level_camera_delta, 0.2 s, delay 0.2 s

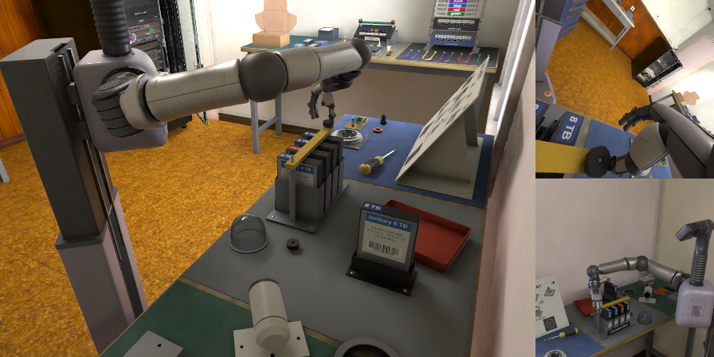R 130 377 975, 0 100 0, -53 0 85, 45, tips 6 7 104, 20 65 106, 5 65 105, -8 34 55. Base. Camera 554, -2 50 87, 100 3 0

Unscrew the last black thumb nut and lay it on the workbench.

R488499477500511500491t506510501i500500500m500500500r500500500 B500500500
